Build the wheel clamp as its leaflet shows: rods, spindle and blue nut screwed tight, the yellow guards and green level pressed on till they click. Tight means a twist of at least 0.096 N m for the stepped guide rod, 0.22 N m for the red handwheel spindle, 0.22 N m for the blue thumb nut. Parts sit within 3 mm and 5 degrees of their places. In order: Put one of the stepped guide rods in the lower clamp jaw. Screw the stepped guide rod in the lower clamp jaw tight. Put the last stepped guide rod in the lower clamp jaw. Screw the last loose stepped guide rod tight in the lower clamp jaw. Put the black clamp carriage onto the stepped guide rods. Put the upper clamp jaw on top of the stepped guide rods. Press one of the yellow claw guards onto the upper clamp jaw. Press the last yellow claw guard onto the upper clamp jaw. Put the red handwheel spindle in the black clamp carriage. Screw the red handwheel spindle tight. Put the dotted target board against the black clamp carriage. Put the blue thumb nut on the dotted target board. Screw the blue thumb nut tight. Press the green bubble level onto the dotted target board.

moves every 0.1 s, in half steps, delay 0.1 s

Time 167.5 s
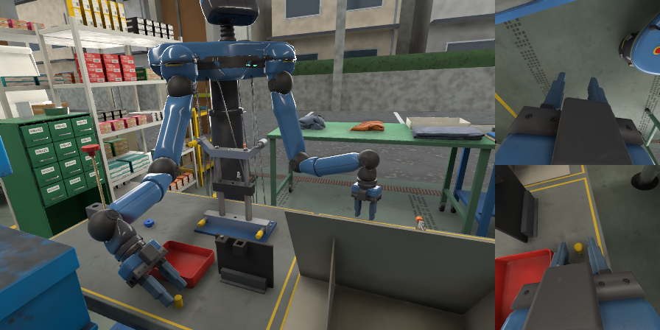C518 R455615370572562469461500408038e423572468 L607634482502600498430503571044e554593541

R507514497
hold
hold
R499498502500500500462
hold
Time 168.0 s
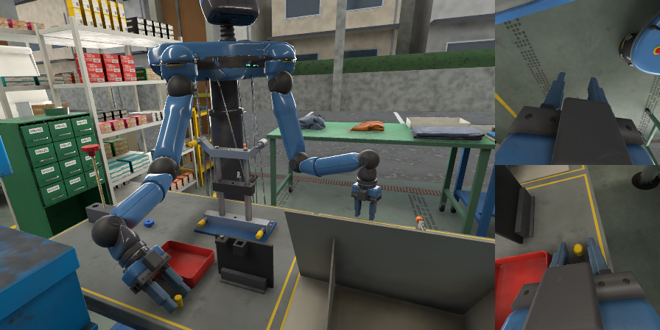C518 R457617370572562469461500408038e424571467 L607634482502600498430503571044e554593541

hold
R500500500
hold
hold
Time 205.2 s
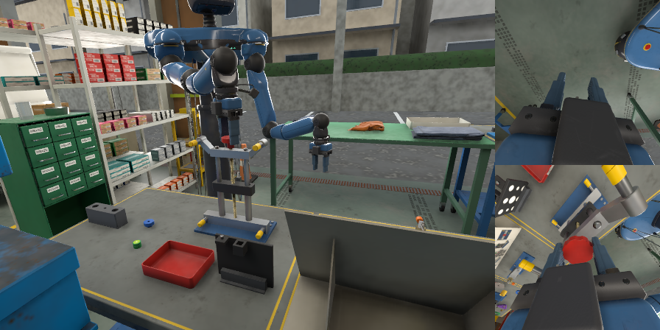C518 R483546451500600499456500590053e447500521 L581609553502600498430503571044e528568612

R508500510503608499500
R508500510503608499500
R509500508501602498500
R509500508501564498500
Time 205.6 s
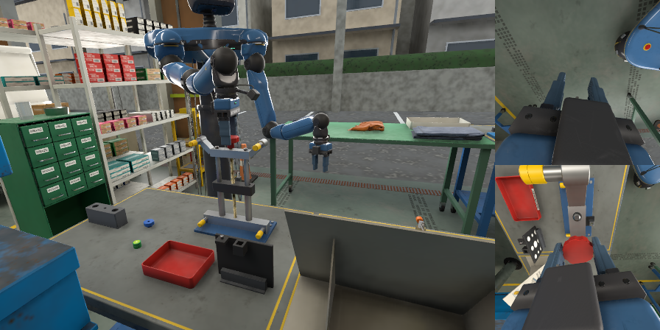C518 R483546451500600500534500594053e447500522 L581608553503600498430503571044e528568612

hold
R509500505501504498500
hold
hold
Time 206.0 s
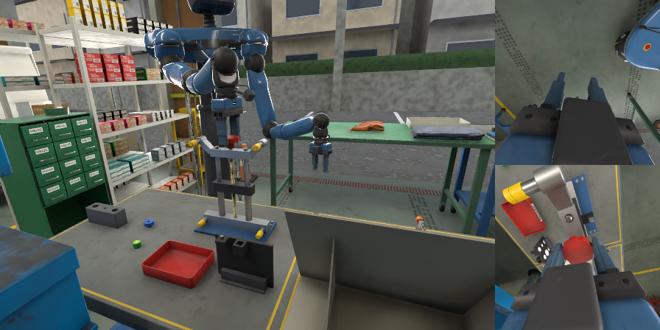C518 R483546452499600500551500586053e447501522 L581608553503600498430503571044e528568612

R502498501500500500500
hold
hold
hold
R500500500
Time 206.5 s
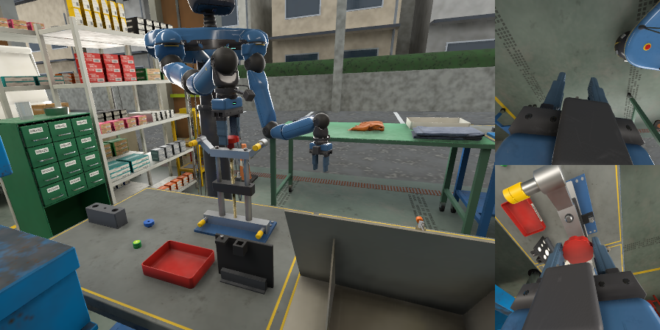C518 R483546452499600500551500586053e447501522 L581608553502600498430503571044e528568612

hold
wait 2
R500500500500500500514
R500500500500500500512
hold
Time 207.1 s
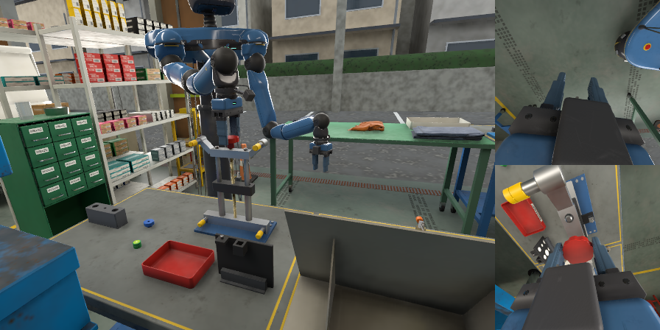C518 R483546452499600500551500586053e447501521 L581609553502600498430503571044e528568612

hold
hold
R502498504501472498500
R506498506501428498500
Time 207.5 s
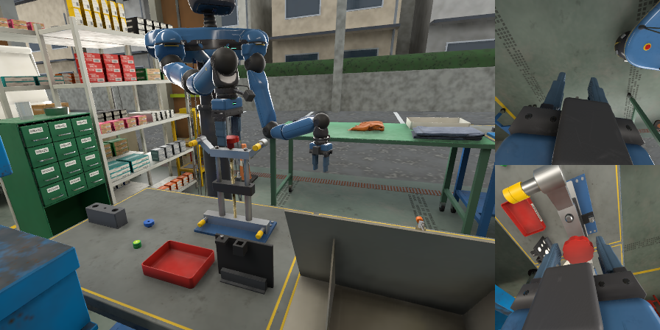C518 R483546451499600500551500586067e447501521 L581609553502600498430503571044e528568612

R507498504500402500500
R503500502500394500500
R500500500500392500500
R500500500500392500500
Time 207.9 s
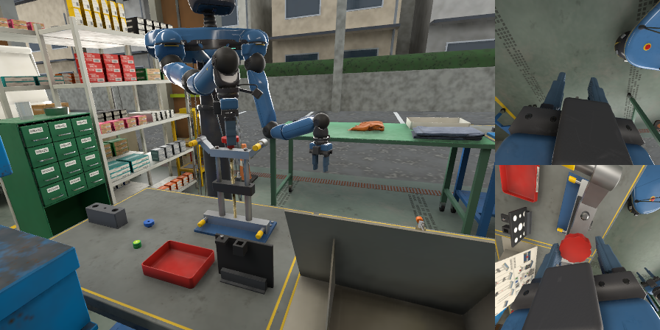C518 R484546452500600500478500597065e447501522 L581609553502600498430503571044e528568612

R500498500500394500500
R499498502500394500500
R499500502500394500500
R500500500500392500500
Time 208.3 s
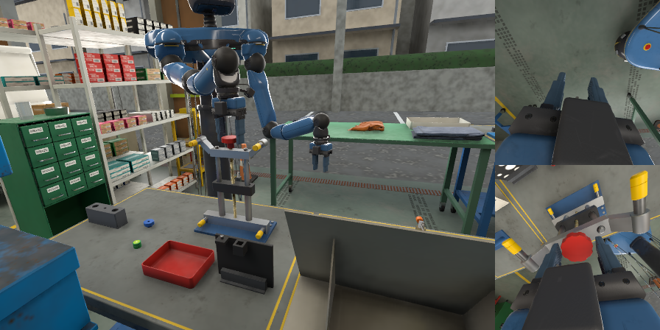C518 R484546452500600500414500551065e447501522 L581609553502600498430503571044e528568612

R500500500500392500500
R500498500500394500500
R499500502502394501500
R499498502500392500500
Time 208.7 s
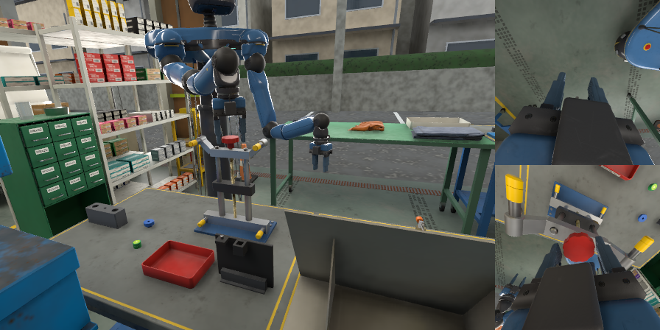C518 R484546452500600500404500473065e447501522 L581609553502600498430503571044e528568612

R500498500500392500500
R500500500500394500500
R500500500500394500500
R499500502500392500500
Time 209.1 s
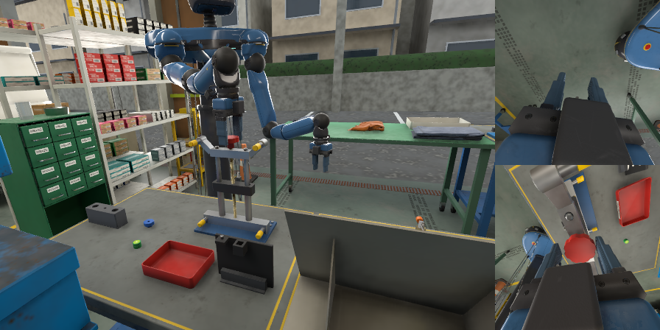C518 R484546452500600500454500411065e448500522 L581609553502600498430503571044e528568612

R500498500500392500500
R500500500500394500500
R500498500500394500500
R499498502500392500500
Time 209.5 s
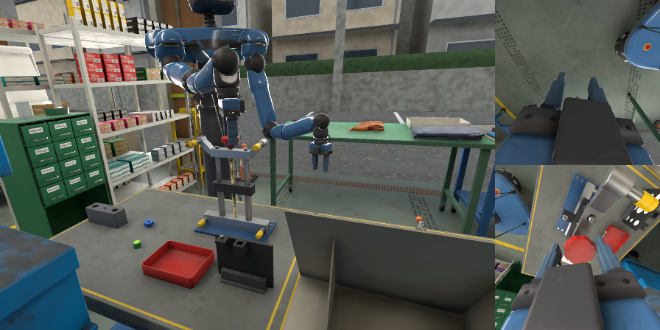C518 R484546452500600500533500406065e448500522 L581609553502600498430503571044e528568612

R500498500500392500500
R500500500500394500500
R500500500500394500500
R499500502500394500500
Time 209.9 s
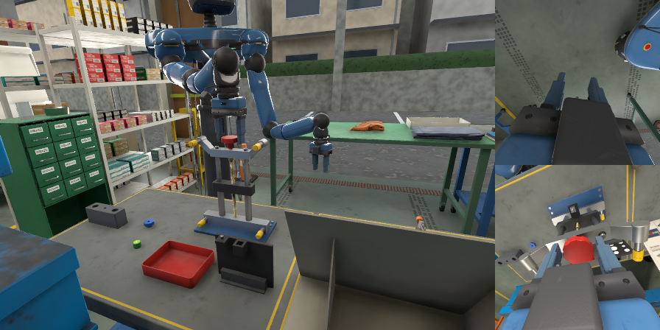C518 R484546452500600500591500459065e448500522 L581609553502600498430503571044e528568612

R500498500501420498500
R500500500500464500500
hold
R501500503500500500460
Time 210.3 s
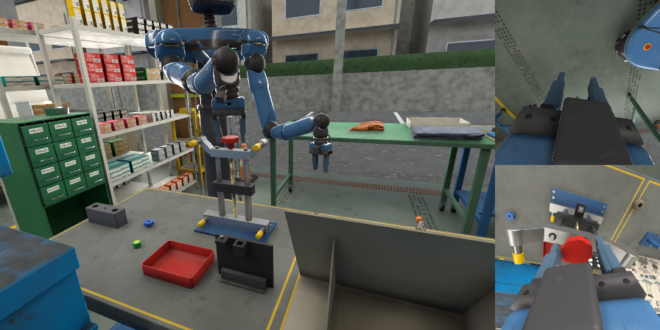C518 R484546452500600500600500504065e448500522 L581609553502600498430503571044e528568612

R500498500500500500460
R500498500500500500460
R500498500500502500460
R502498501501502498490
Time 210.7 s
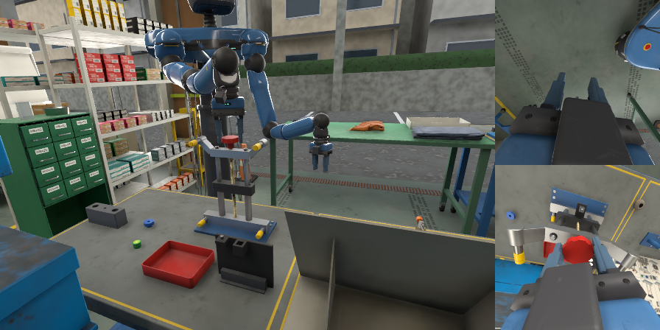C518 R484546452499600500600501504054e447500522 L581608553502600498430503571044e528568612

R503498502500528500490
R503498502500572500490
R502498501498598499500
R502498501498606499500
